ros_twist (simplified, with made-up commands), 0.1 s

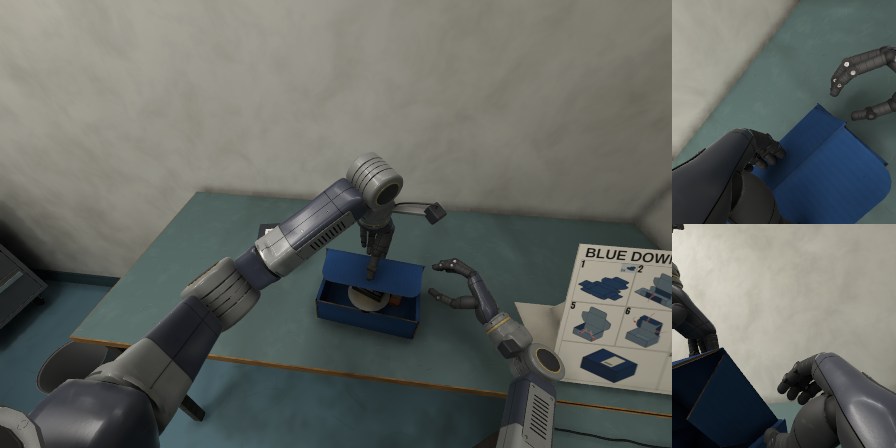R 545 -183 113, 46 83 -32, 75 -16 64, 41, tips 15 19 124, 21 75 125, 4 76 125, -12 77 122, -27 78 109. L 522 -35 180, -31 9 -95, -91 25 33, 80, tips 15 0 124, 21 -95 125, 4 -94 125, -12 -95 122, -27 -94 107. Base. Camera 117 8 645, 75 8 -66, 11 -99 0

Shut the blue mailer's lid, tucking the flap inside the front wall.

right_twist: {linear: {x: -0.070, y: 0.011, z: -0.024}, angular: {x: -0.77, y: -0.35, z: 0.65}}
right_gripper: {position: 0.045}
right_thumb: {thumb_x: 0.000, thumb_y: 0.000, thumb_z: 0.000}
right_index: {index_x: 0.000, index_y: 0.000, index_z: 0.000}
right_middle: {middle_x: 0.000, middle_y: 0.000, middle_z: 0.000}
right_ring: {ring_x: 0.000, ring_y: 0.000, ring_z: 0.000}
right_little: {little_x: 0.000, little_y: 0.000, little_z: 0.000}
left_twist: {linear: {x: 0.000, y: 0.000, z: 0.000}, angular: {x: 0.00, y: 0.00, z: 0.00}}
left_gripper: {position: 0.079}
left_thumb: {thumb_x: 0.000, thumb_y: 0.000, thumb_z: 0.000}
left_index: {index_x: 0.000, index_y: 0.000, index_z: 0.000}
left_middle: {middle_x: 0.000, middle_y: 0.000, middle_z: 0.000}
left_ring: {ring_x: 0.000, ring_y: 0.000, ring_z: 0.000}
left_little: {little_x: 0.000, little_y: 0.000, little_z: 0.000}
cmd_vel: {linear: {x: 0.000, y: 0.000}, angular: {z: 0.00}}
